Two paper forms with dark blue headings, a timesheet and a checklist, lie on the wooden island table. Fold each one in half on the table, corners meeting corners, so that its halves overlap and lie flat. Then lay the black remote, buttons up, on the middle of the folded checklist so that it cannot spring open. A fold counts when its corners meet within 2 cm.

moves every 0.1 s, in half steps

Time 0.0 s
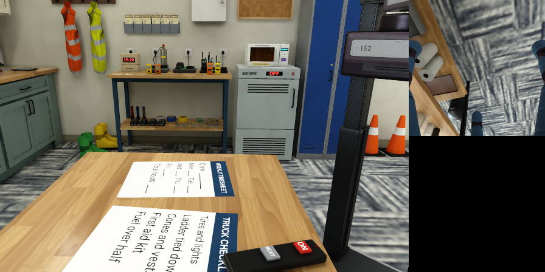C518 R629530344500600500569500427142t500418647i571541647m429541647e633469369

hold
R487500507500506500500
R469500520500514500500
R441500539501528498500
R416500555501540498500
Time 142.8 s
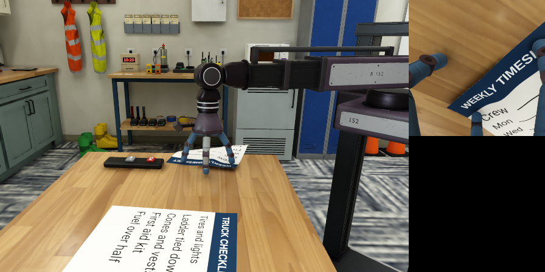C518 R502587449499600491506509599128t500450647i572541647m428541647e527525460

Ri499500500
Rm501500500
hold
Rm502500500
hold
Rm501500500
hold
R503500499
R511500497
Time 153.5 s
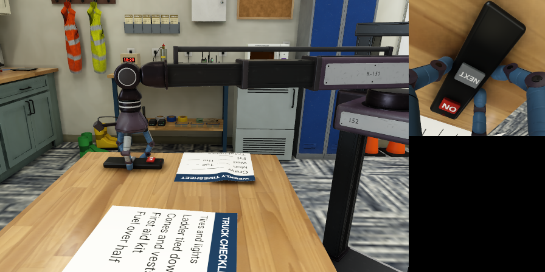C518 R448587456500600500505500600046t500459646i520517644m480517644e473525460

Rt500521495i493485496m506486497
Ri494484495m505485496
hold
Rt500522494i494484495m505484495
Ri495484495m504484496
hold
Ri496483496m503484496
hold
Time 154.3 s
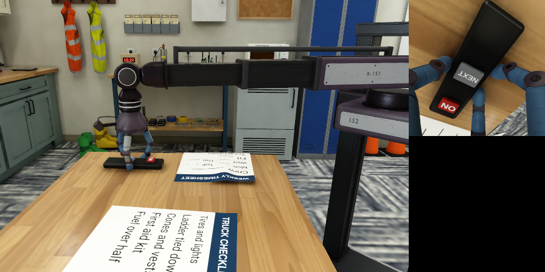C518 R448587456500600499505501600047t500457647i521515645m480515644e473525460

Ri497483496m501484496
hold
R500496500i498483496m500484497
R500484500e500486500
R500468500e500468500
R500452500e500456500
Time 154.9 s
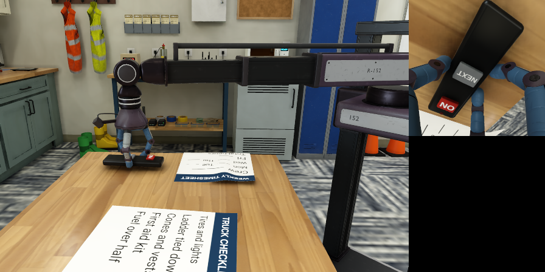C518 R448584456500600500505500600047t500456647i521514645m479514645e473523460

R500448500e500448500
R500456500e500458500
R500474500
hold
hold
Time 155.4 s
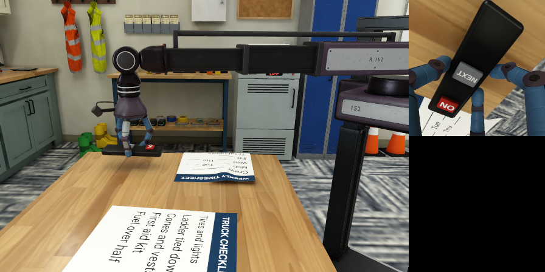C518 R448577456500600500505500600047t500456647i521514645m479514645e473515460

hold
R520500501
R544500503
R578500503
R598500502
R612500502
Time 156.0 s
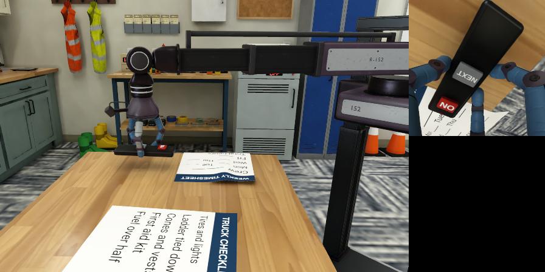C518 R459577456500600500505500600047t500456647i521514645m479514645e484515460

R616500503
R616500503
R616500503
R615500504501502498500
R615500504t500525493i499484496
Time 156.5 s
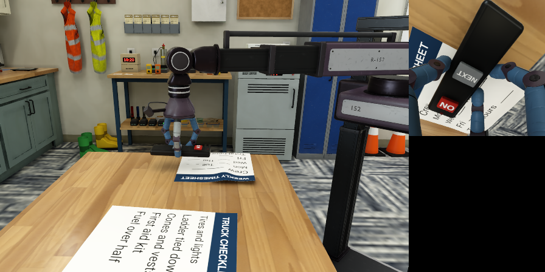C518 R485577456500600500505500600047t500456647i521514645m479514645e510515461

R615500504
R612500502
R596500503
R573500503
R542500502
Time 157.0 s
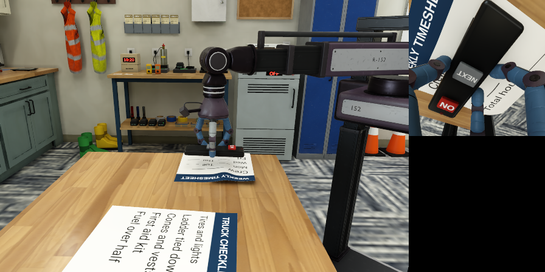C518 R508577456500600500505500600047t500456647i521514645m479514645e532515462

hold
hold
hold
R498502499
R500510500e499512502
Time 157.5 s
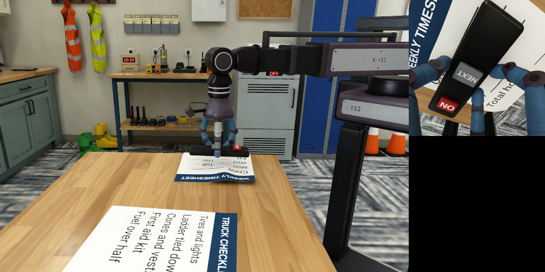C518 R510577456500600500505500600047t500456647i521514645m479514645e534515462

R500526500e499528502
R500542500e502542501
R500550500e502550501
R500544500e500544500
R500526500e502528501
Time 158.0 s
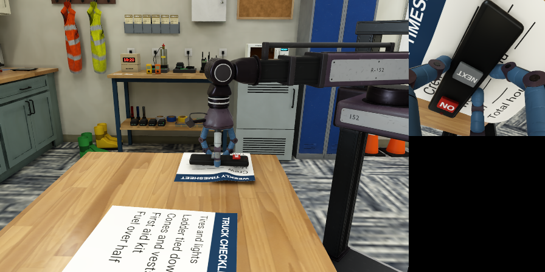C518 R510585456500600500505500600047t500456647i521514645m479514645e534523462

R500510500
hold
hold
Rt500519496i497492498m503493498
Rt500506499i500496499m500496499
Rt500499500i501500500m499500500
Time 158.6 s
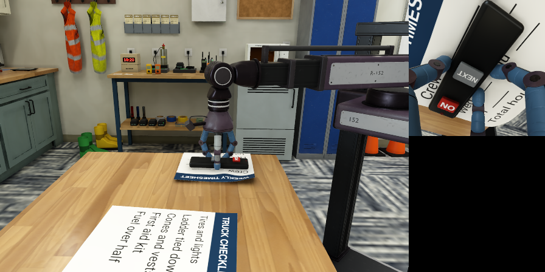C518 R510586456500600500505500600048t500455647i521515645m479515645e534525462

Rt500498500m498500500
Rt500499500i502500500m498500500
Rt500499500i503501500m497501500
Rt500495500i508503501m492503501
Rt500489499i520509501m480510501
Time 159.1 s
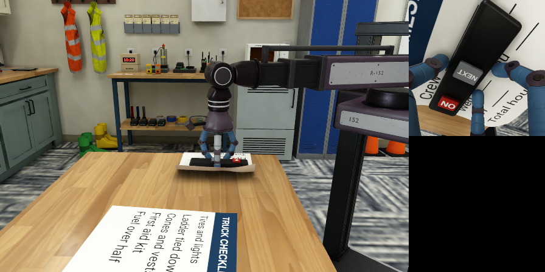C518 R510586456500600500505500600059t500450647i526517645m474517645e534525462

Ri519509501m481509501
Rt500496500
Rt500501500m494503500
Rt500504500
Rt500505500
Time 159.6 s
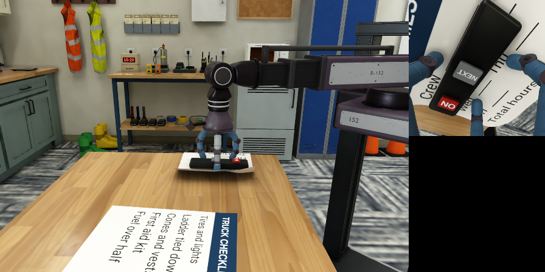C518 R510586456500600500505500600087t500446646i543525646m457525646e534525462

Rt500505500
hold
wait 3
R500496500
R500482500e502482501
R500464500e502464501
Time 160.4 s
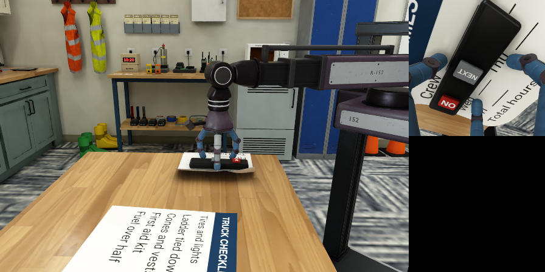C518 R510585456500600500505500600084t500450646i543525646m457525646e534524462

R500450500e502452501
R500450500e502450501
R500462500e502462501
R500480500
hold
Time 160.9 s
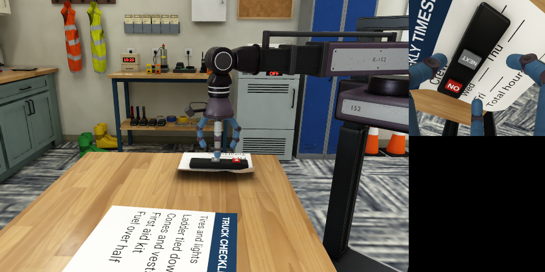C518 R510576456500600500505500600084t500450646i543525646m457525646e534515462

hold
R501500512493500501500t500499500i502500500m499500500
R500498525484500501500t500494500i506503500m494503500
R501494546472500501500t500488500i511506500m489506500
R500490559465500502500t500484500i514508500m486508500
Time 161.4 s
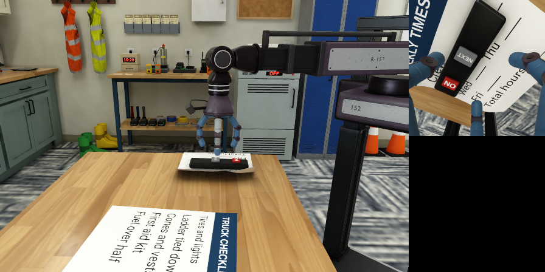C518 R510576460500600492505508600095t500444646i548528646m452528646e535515470

R500486568461500502500t500484500i516509500m484509500
R501480571458500503500t500482500i516509500m484509500
R501474571458500503500t500488501i514508500m486508500
R501470571458500503500t500493501m492505500
R501464571459500501500t500495500
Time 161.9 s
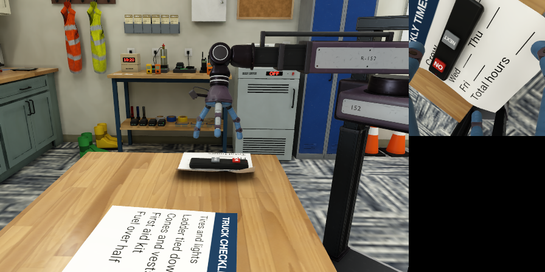C518 R511571474497592461505539592142t500421647i571541646m429541646e537515497

R502460569459500501500t500496499
R502456569459500501500t500498499
R500450568459500501500
R499446570459500501500
R499444567459500501500
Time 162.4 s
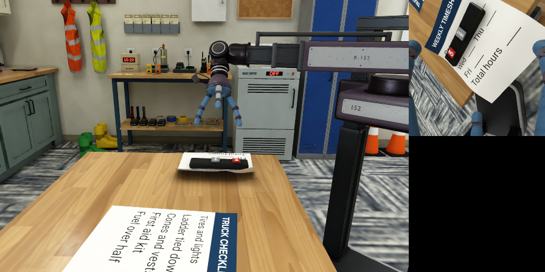C518 R511561489496575434504566575142t500418646i571541646m429541647e538515523

R501450557465500502500
R503460542474500502500
R501476523484500501500
hold
R499496502
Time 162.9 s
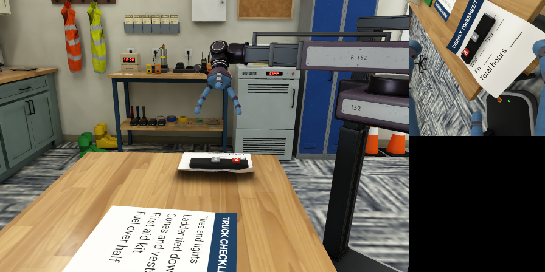C518 R512553497495561421503579561142t500418646i571541646m429541647e538515536

hold
hold
Rt500485492
Rt500481489
hold
hold
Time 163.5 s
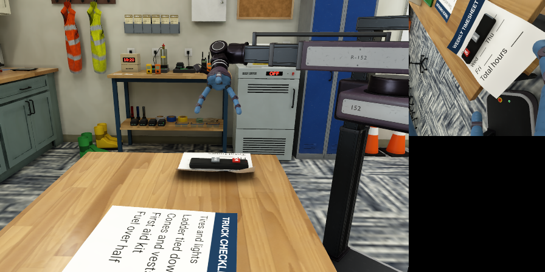C518 R512552497495561421503579561142t500401637i571541646m429541647e538515537

hold
hold
hold
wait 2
R500504500
R500510500
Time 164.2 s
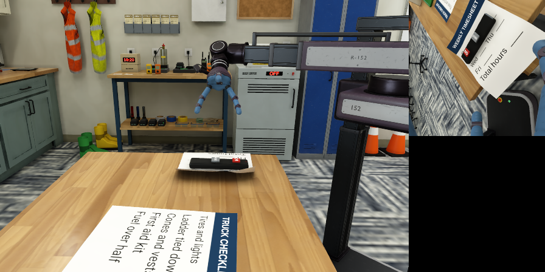C518 R511553497495561421503579561142t500399635i571541646m429541647e538515537

R500522500e500522500
R500536500e500534500
R500550500e501546498
R500560500e499552497
R500568500e500554496
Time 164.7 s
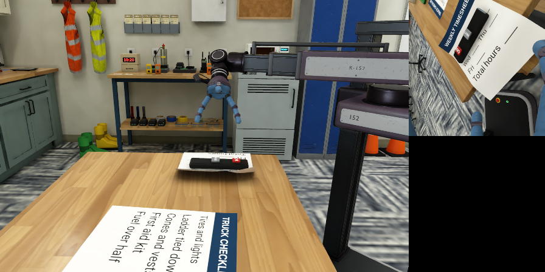C518 R511562497495562421503579562142t500399635i571541646m429541647e538523536

R500566500e500554496
R500564500e500554496
R500562500e499554497
R500564500e499554497
R500562500e501554498
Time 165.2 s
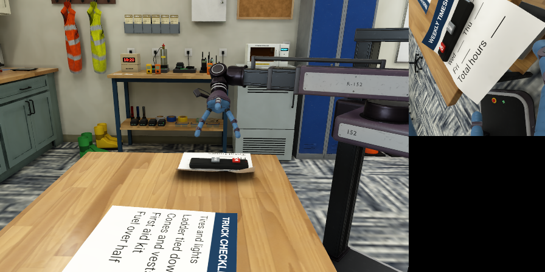C518 R511575497495563422503578563142t500399635i571541646m429541647e538535536

R500560500e500554500
R500562500e501554498
R500560500e500554500
R500560500e500554500
R500562500e501554498
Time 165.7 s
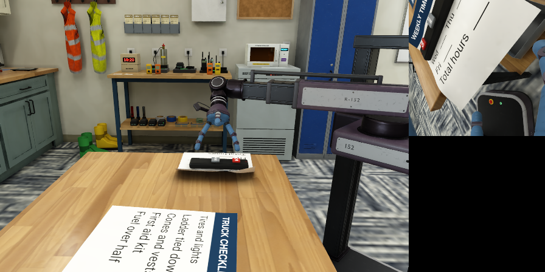C518 R511588497495563422503578563142t500399635i571541646m429541647e538548536

R500562500e501554498
R500560500e501554498
R500556500e500554500
R500550500e501554503
R500538500e501544503
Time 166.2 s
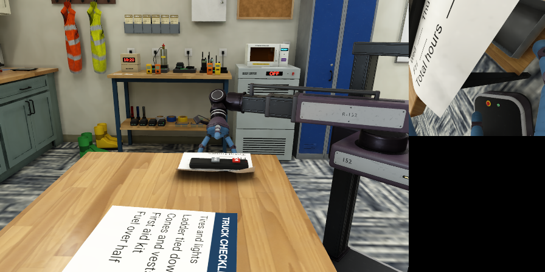C518 R511600497495562421503579562142t500399635i571541646m429541647e537560536

R500524500e499526502
hold
hold
hold
R499500477
R497500453
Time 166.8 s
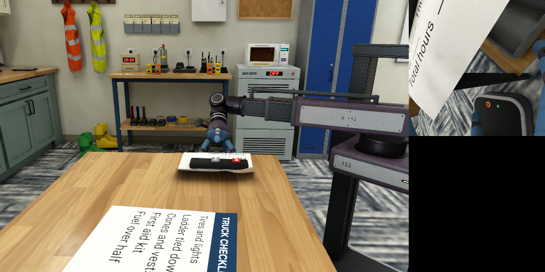C518 R511601497495561421503579561142t500399635i571541646m429541647e537564536

R498500436
R499500434
R499500434
R499500438501500498500
R498500456
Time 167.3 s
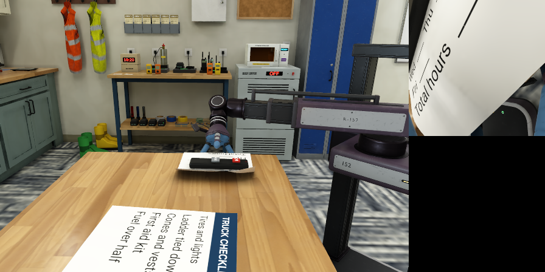C518 R511602482496561421504579561142t500399635i571541646m429541647e537564524

hold
hold
hold
R500500500
R500496500
R500486500e503486499
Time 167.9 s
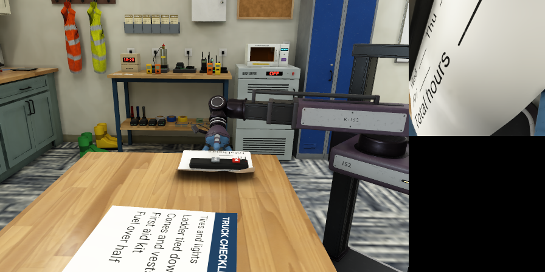C518 R511601480496562421504579561142t500399635i571541646m429541647e537564522

R500470500e503470499
R500452500e502456501
R500438500e503448504
R500432500e502446505
R500436500e501446503
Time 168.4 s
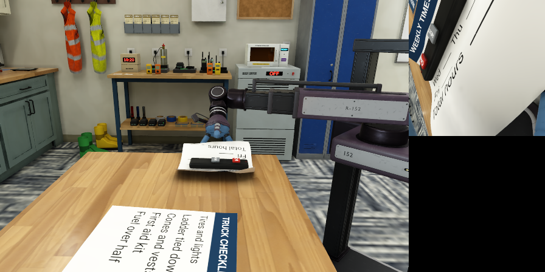C518 R511590480496560420504580560142t500399635i571541646m429541647e537554522

R500438500e502446501
R500440500e502446501
R500440500e502446501
R500446500e501446498
R500460500e502454496
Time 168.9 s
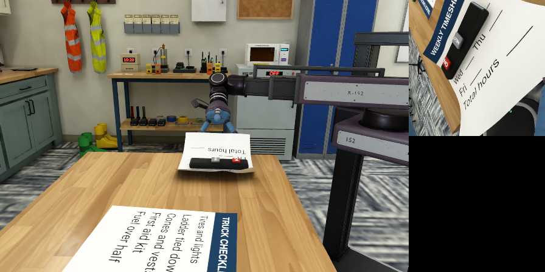C518 R511578480496561421504579561142t500399635i571541646m429541647e537542522

hold
hold
hold
hold
hold
R498496490497500501500
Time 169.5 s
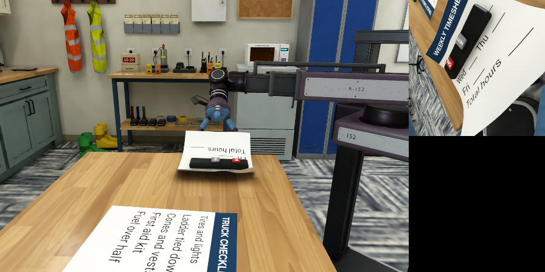C518 R511577480496562421504579562142t500399635i571541646m429541647e537539522

R500492479495500502500
R499488472492500503500
R499486472492500503500
R498484474490500502500
R500482475488500501500
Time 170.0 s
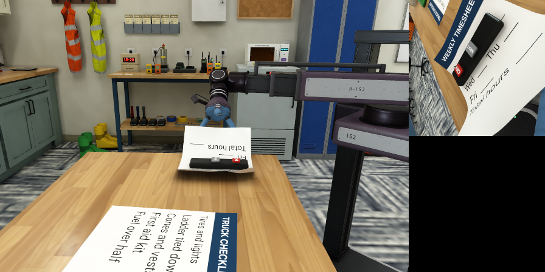C518 R510574474495557418503582557142t500399635i571541646m429541647e538539519

R500480475488500501500
R500480478489500499500
R499486486
R499492493496500500500
hold
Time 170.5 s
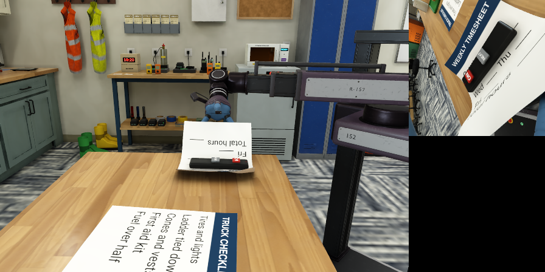C518 R510571470495552415503586552142t500399635i571541646m429541647e537539517

hold
hold
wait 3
R500498500
R500486500e500486500
R500474500e500472500
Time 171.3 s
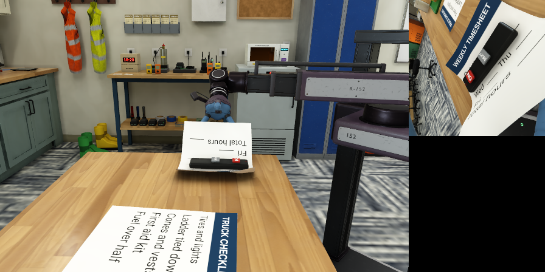C518 R510569470495552414503586551142t500399635i571541646m429541647e537538517

R500466500e501466498
R500476500e500476500
hold
hold
hold
hold
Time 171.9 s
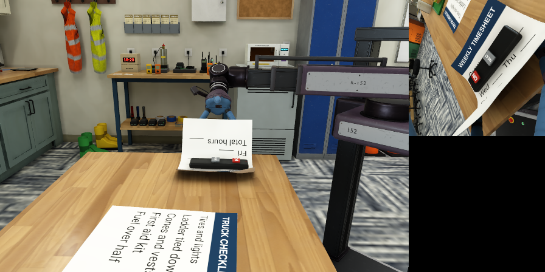C518 R510566470495552415503586552142t500399635i571541646m429541647e537534517

R500500487
R498500474
R499502463
R497502462
R499502463
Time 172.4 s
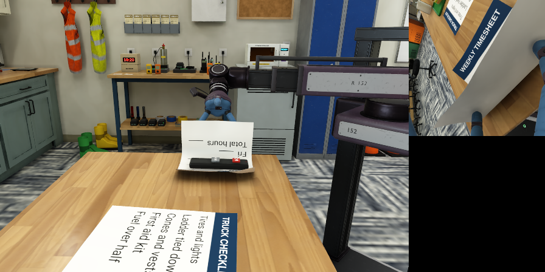C518 R510566464495552415503585552142t500399635i571541646m429541647e537534513

R498500465501500498500
R500500475
hold
hold
hold
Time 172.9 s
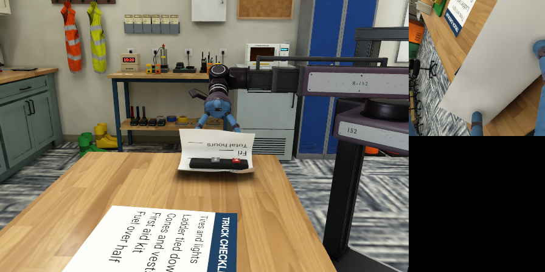C518 R509566460495552415503585552142t500399635i571541646m429541647e537534509

R500500500
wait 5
R500496500
R500486500e503486499
R500476500e503476499
R500476500e503476499
hold
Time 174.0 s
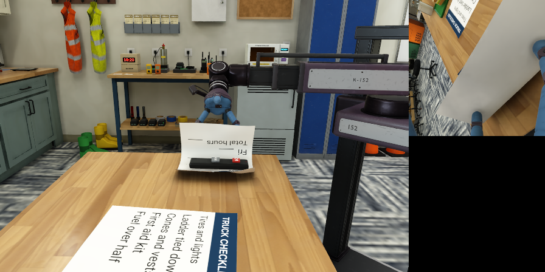C518 R509563460495552415503585552142t500399635i571541646m429541647e537531509

hold
hold
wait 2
R499500486
R499500472
R499500463502500501500
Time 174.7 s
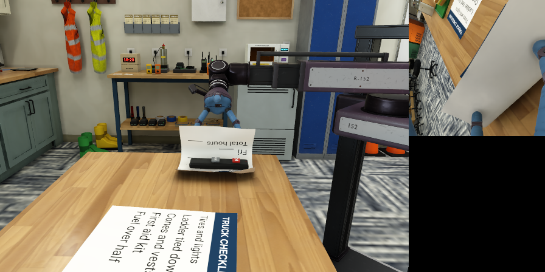C518 R509562457496552415503585552142t500399635i571541646m429541647e537530507

R499502463
R497504462
R499504463502500501500
R498504474
hold
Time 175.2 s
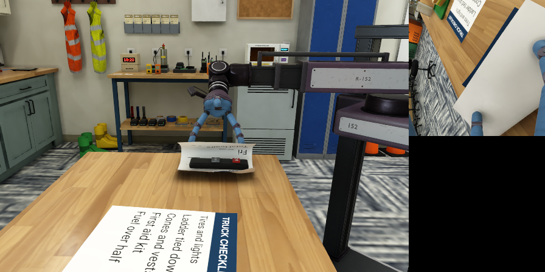C518 R509563450495554416503584554142t500399635i571541646m429541647e537530500

hold
hold
hold
R501502507
R501504514503502499500
R501506523
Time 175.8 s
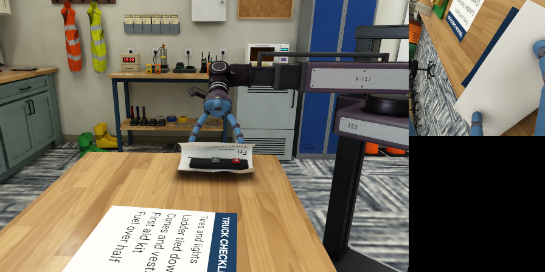C518 R509564452495554416503584554142t500399635i571541646m429541647e537530501

R502506530504500500500
R500510534504500500500
R502512535507500499500
R501518532510500498500
R501522528514500499500
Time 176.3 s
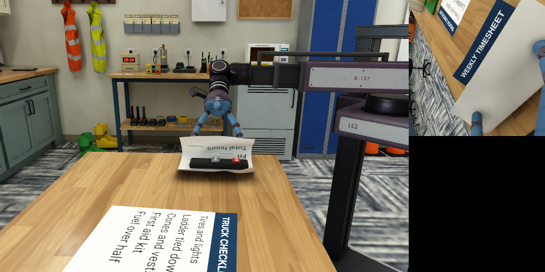C518 R509566459495559419504581559142t500399635i571541646m429541647e537530505

R500526525516500499500
R501528519518500500500
R501528507518500500500
R500528491518500500500
R499522477514500499500
